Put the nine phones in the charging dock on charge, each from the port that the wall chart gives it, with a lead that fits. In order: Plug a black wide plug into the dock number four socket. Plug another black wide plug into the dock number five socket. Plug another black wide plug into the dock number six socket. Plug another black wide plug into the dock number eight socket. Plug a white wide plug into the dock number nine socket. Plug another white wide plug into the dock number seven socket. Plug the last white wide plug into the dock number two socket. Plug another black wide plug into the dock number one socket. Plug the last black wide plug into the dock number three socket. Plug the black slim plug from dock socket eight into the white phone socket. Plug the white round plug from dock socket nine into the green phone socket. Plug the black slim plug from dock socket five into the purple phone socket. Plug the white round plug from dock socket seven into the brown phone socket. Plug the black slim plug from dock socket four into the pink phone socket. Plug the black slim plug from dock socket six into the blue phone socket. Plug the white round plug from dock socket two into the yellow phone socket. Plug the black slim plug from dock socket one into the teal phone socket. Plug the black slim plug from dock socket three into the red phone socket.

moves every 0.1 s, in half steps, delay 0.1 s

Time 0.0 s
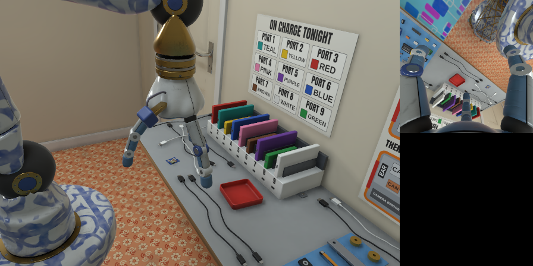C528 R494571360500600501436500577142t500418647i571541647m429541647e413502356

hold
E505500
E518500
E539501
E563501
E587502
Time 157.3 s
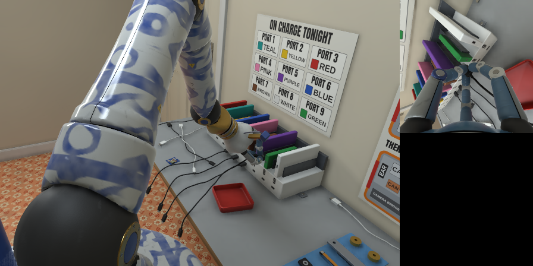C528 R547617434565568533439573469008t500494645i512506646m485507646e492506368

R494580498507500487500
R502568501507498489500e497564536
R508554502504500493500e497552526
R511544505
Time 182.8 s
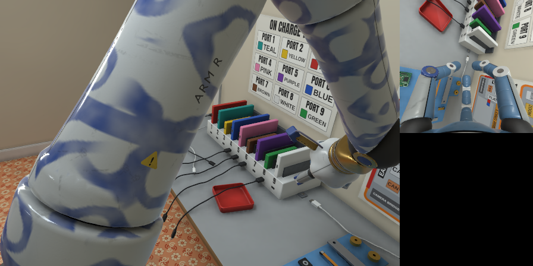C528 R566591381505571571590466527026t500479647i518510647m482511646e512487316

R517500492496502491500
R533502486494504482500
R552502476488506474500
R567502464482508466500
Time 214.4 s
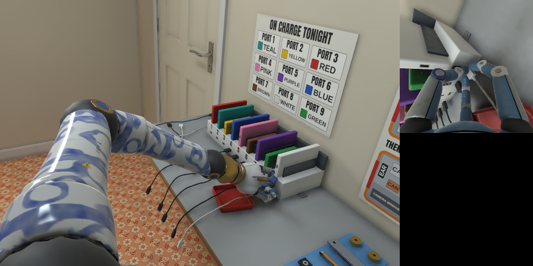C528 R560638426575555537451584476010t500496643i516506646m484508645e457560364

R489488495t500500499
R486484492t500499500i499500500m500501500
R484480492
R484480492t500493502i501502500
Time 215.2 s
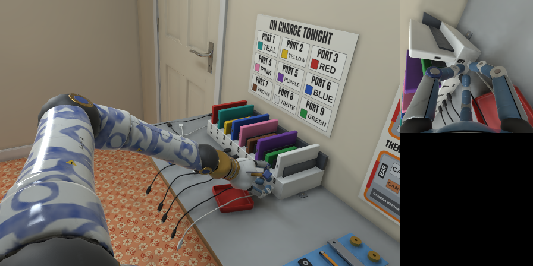C528 R555632423575555537451584476016t500486645i514507646m484509646e449556362

Rt500498501
hold
hold
R489484493
R480466489
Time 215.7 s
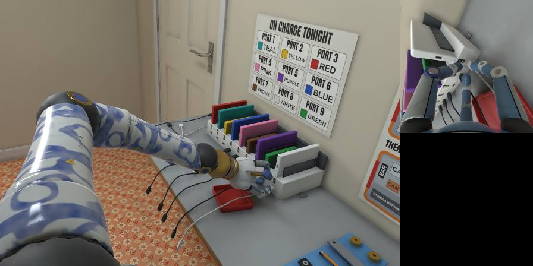C528 R555632423575555537451584476019t500483647i515508647m485509646e449556362

R472450487
R476442488
R486444490
R495454495
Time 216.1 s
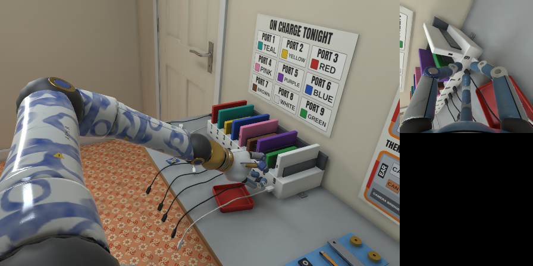C528 R550623421575555537451584476019t500483647i515508647m485509646e443547360

R500474500
R500490500
hold
hold
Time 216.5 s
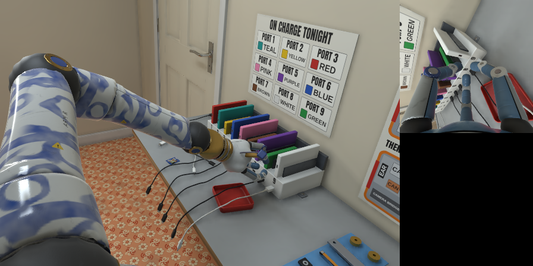C528 R549617420575555537451584476019t500483647i515508647m485509646e444539359

hold
B500501500
B500503500
B500506500
B500509500
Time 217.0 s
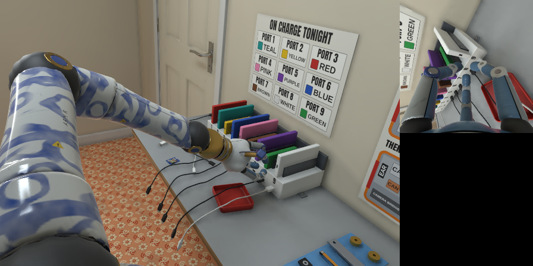C528 R549617421575555537451584476019t500483647i515508647m485509646e444539359

B500511500
B500513500
B500516500
B500518500
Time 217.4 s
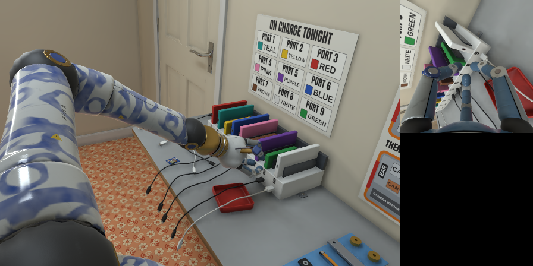C528 R546617425575555537451584476019t500483647i515508647m485509646e442539363

R500500500 B500520500
B501523500
B501526500
B500527500
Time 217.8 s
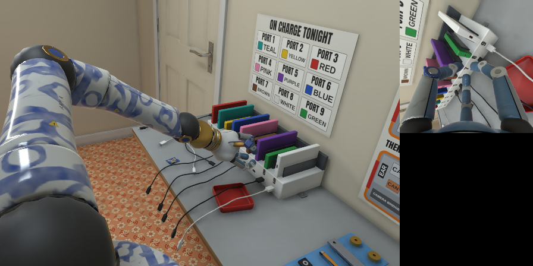C528 R542616433575555537451584476019t500483647i515508647m485509646e438539371

B500529500
B500532500
B500534500
B500535500
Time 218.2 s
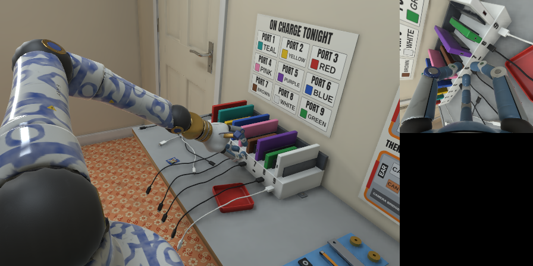C528 R537617445575555537451584476019t500483647i515508647m485509646e433539382

B501537500
B501539500
B501540501
B500542501
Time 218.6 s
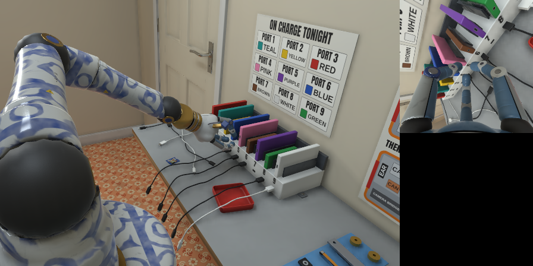C528 R530617459575555537451584476019t500483647i515508647m485509646e426539396

B500543500
B500544500
B501546500
B501547500
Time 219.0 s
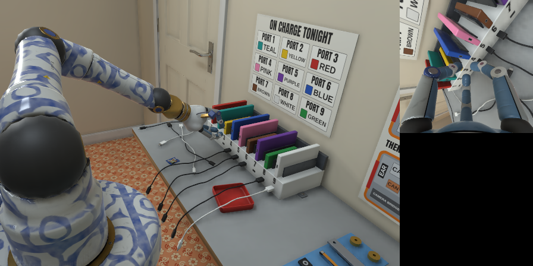C528 R521617476575555537451584476019t500483647i515508647m485509646e417539412

B501548500
B500548500
B500549500
B501550500
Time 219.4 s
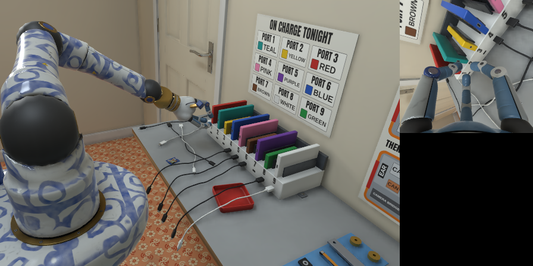C528 R512617494575555537451584476019t500483647i515508647m485509646e408539430

B501550500
B500550500
B500551500
B501551500
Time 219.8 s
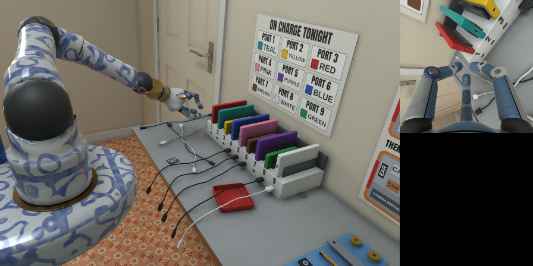C528 R502616513575555537451584476019t500483647i515508647m485509646e399539449

B501551500
B500550501
B500550501
B501550500
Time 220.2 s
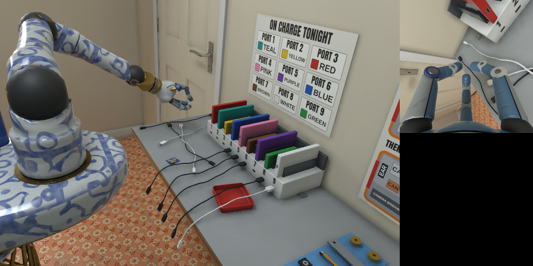C528 R492617532575555537451584476019t500483647i515508647m485509646e389539468

B501549500
B501548500
B500547500
B500547500
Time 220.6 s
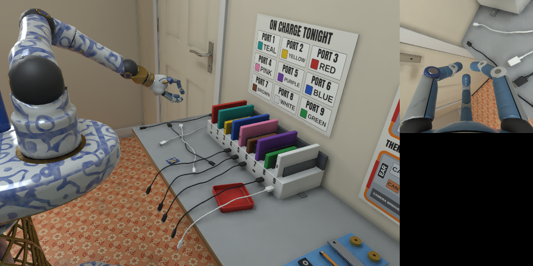C528 R483616551575555537451584476019t500483647i515508647m485509646e380539487

B501546500
B501545500
B500543500
B500541500
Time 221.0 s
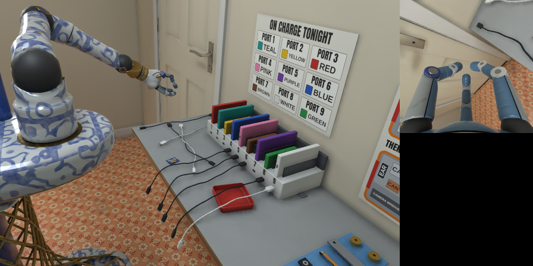C528 R474617568575555537451584476019t500483647i515508647m485509646e371539504

B501540500
B501539500
B500537500
B500535501
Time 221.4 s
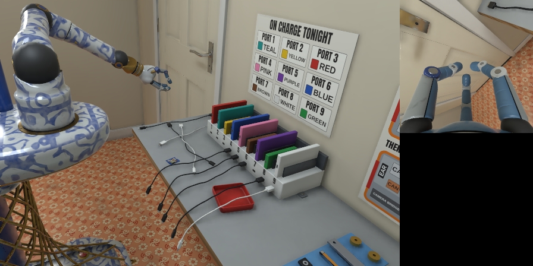C528 R467617583575555537451584476019t500483647i515508647m485509646e363539520

B500533501
B500531500
B500529500
B501527500
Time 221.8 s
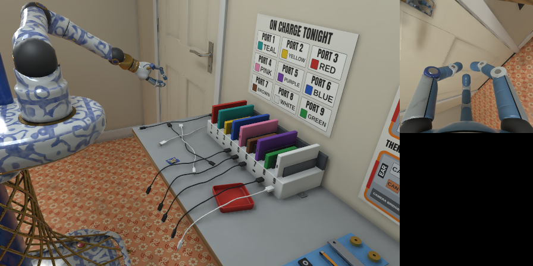C528 R460617596575555537451584476019t500483647i515508647m485509646e357539532

B501525500
B500523500
B500521500
B500518500
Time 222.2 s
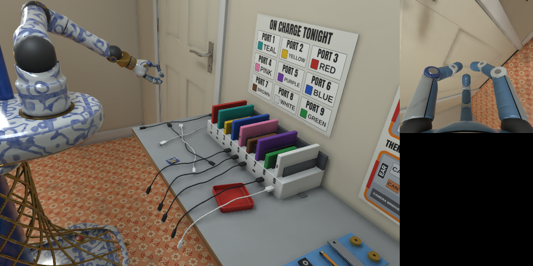C528 R456617605575555537451584476019t500483647i515508647m485509646e352539542

B500515500
B500513500
B500511500
B500508500
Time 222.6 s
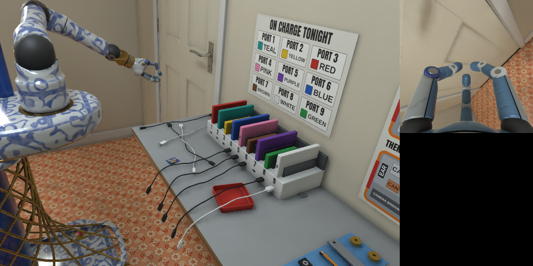C528 R453617610575555537451584476019t500483647i515508647m485509646e349539548

B500506500
hold
hold
hold
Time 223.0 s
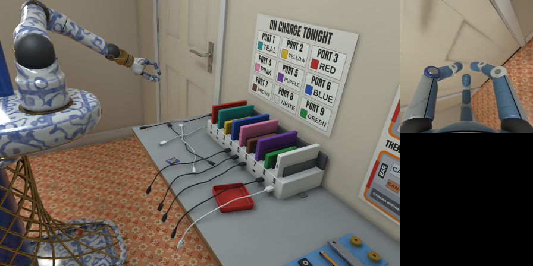C528 R452617612575555537451584476019t500483647i515508647m485509646e347539550

R499480498t500497500i502502500m498501501
R494462498i503502500m497502501
R493442496t500497500
R491432494
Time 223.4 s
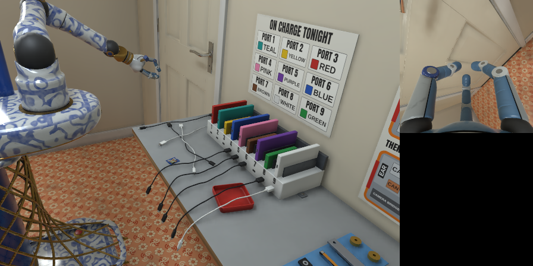C528 R451611612575555537451584476024t500480647i517510647m483510647e348534549

R491426494
R491426495
R493436496
R497452497
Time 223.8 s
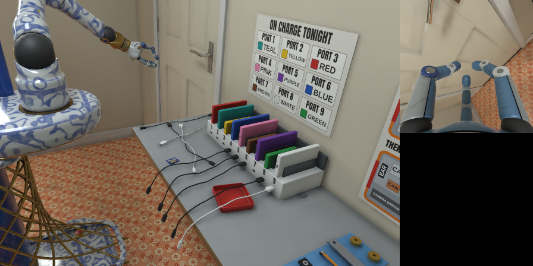C528 R449596611575555537451584475026t500479647i518510647m482511647e354515543

R499474498
hold
hold
R500500500
hold
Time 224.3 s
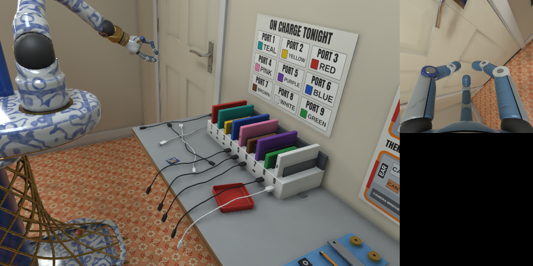C528 R448591611575555537451584475026t500479647i518510647m482511647e358507539

R501502502498496499500
R505510512490486499500
R511524522477474500500
R515536529467458500500
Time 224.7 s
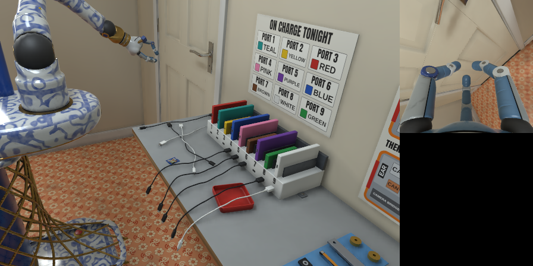C528 R449593612572557539453582468026t500479647i518510647m482511647e358508540

R519546530459442499500
R520558526450428501500e569512520
R523568514444414502500e595510517
R523572498441400503500e607510510
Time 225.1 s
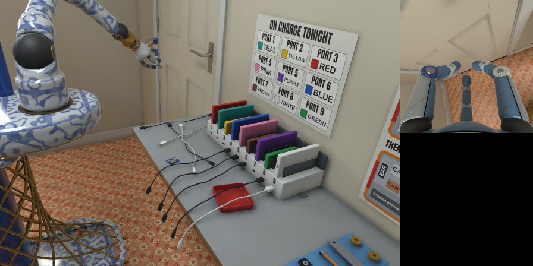C528 R452605618553571546478565427026t500479647i518510647m482511647e370510544

R520572472443390505500e617512502
R523568438444380508500e628512493
R526558401449374513500e636514480
R531544368457372520500e637516466
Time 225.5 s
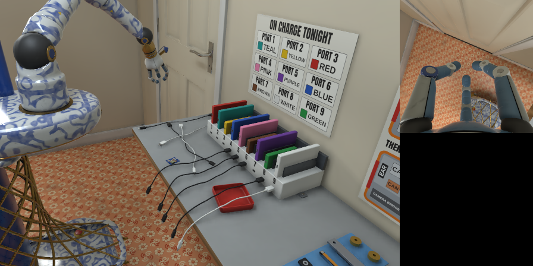C528 R455620610514591540546530416026t500479647i518510647m482511647e393513546

R537526338464374526500e637520454
R544510313468378533500e631524442
R550496296473384538500e623530435
R556484289479392542500e612534430
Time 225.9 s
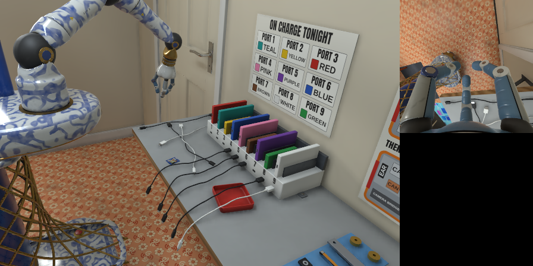C528 R462625575472596509593529476026t500479647i518510647m482511647e420516537

R559478292480404542500e598536429
R560472307483418541500e582536433
R556470329486432538500e566534439
R549470354487446534500e554532446
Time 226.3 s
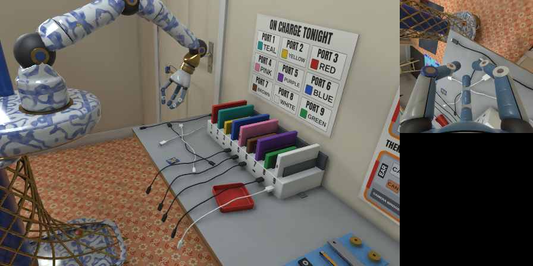C528 R474619533452584474578554531026t500479647i518510647m482511647e441522522

R538474380488460528500e541526455
R529478408490472522500e530522465
R518484439492480516500e521518477
R511490468e513512489
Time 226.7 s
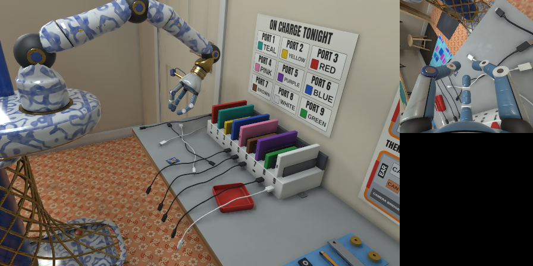C528 R482614510447573456556569546026t500479647i518510647m482511647e450526512

R503496488497496503500e504506499
hold
hold
R498520499
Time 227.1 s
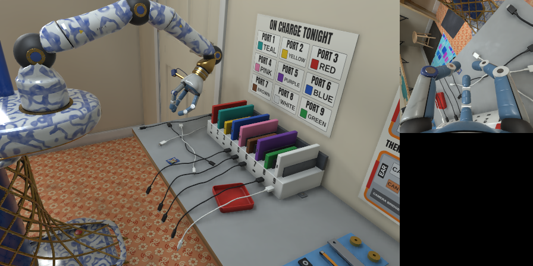C528 R483613507447571453553571547026t500479647i518510647m482511647e451527510

R498540499
R495558497
R489564493502502501500
R486558490
